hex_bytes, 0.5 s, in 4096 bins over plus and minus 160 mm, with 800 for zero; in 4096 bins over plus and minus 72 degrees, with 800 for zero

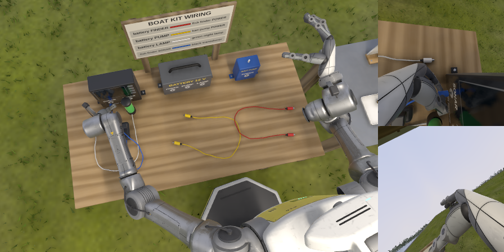R 325 726 474, -83 8 55, 48 -38 79, 104, tips 9 -10 133, 25 112 135, 7 113 135, -11 113 131. L -357 1216 418, 41 52 74, 61 -77 20, 2, tips 17 -36 121, 19 -60 123, 7 -48 67, -11 -47 60. Base. Camera 1257, 0 97 26, 100 0 0

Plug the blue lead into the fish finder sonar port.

7FE8027FF800800800000800800800800800800800800800800800800864809855800800800FFF800800800800800800800800800800800800800800800
